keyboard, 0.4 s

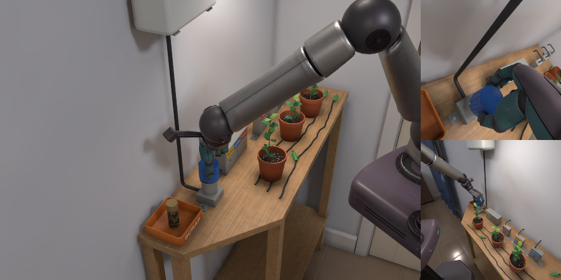R -31 740 895, -1 100 0, -8 0 100, 44, tips 15 16 124, 24 75 126, 6 76 125, -10 43 56, -22 41 51. Camera 851, -2 59 81, 100 4 0

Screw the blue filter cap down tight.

> e7 z3 thumb -2 -21 3 index 2 13 2 middle 0 11 2
